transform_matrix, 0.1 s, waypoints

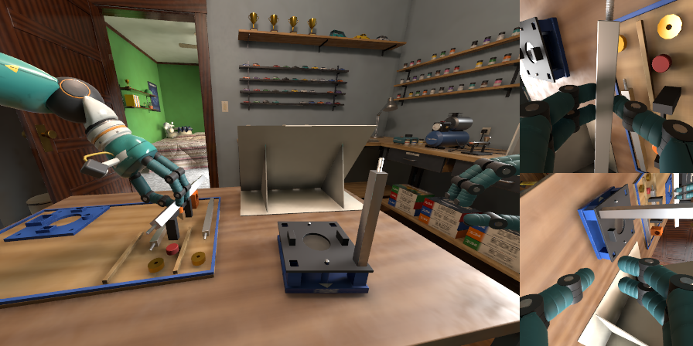R 516 -187 159, 3 81 -59, 2 59 81, 22, tips 0 -20 146, 12 19 146, -12 19 146. L 442 300 124, 22 -56 -80, -11 80 -59, 9, tips 0 12 144, 12 -14 146, -12 -14 146. Base. Head 19 17. Camera 196 31 282, 90 32 -30, 33 -94 0
right matrix: -0.999 0.023 0.033 0.516 0.040 0.587 0.808 -0.187 -0.001 0.809 -0.588 0.159; gripper: 0.022; thumb: 0.000 -0.020 0.146; index: 0.012 0.019 0.146; middle: -0.012 0.019 0.146
left matrix: -0.971 -0.106 0.216 0.442 -0.212 0.803 -0.557 0.300 -0.114 -0.586 -0.802 0.124; gripper: 0.009; thumb: 0.000 0.012 0.144; index: 0.012 -0.014 0.146; middle: -0.012 -0.014 0.146
base: 0.000 0.000 0.000
head: 0.339 0.301

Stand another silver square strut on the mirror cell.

right matrix: -0.999 0.023 0.033 0.515 0.040 0.587 0.808 -0.187 -0.001 0.809 -0.588 0.159; thumb: 0.000 -0.021 0.145
left matrix: -0.945 -0.226 0.237 0.452 -0.326 0.720 -0.613 0.276 -0.032 -0.657 -0.753 0.131; gripper: 0.000; thumb: 0.000 -0.016 0.127; index: 0.012 0.011 0.134; middle: -0.012 0.009 0.134
base: 0.000 0.000 -0.001
head: 0.330 0.302
